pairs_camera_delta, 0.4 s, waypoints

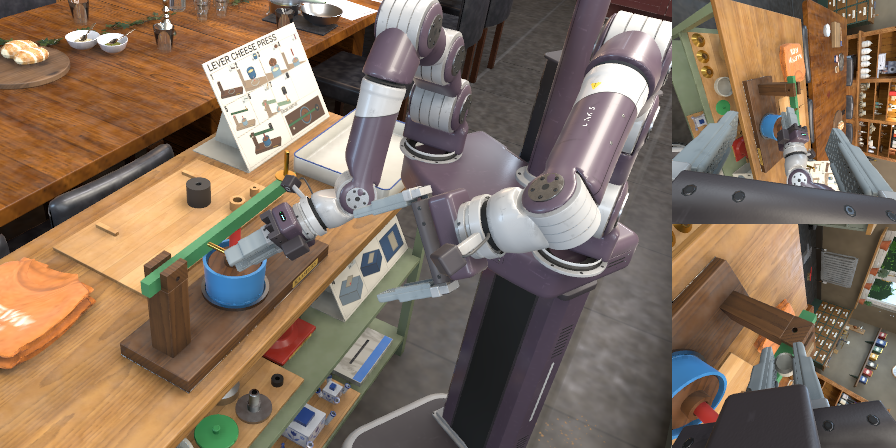R -162 57 1107, -87 48 11, -31 -35 -88, 21. L 52 35 808, -78 22 59, -28 -96 -1, 94. Base. Camera 947, 9 -81 -58

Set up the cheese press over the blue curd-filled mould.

R: position x=-27 y=+58 z=-23 rotation rx=+2.3 ry=-3.4 rz=-1.3 grip=-10 | L: position x=+0 y=+0 z=+0 rotation rx=+0.0 ry=+0.1 rz=+0.0 | base forward=+0 left=+0 turn_left=+0.0
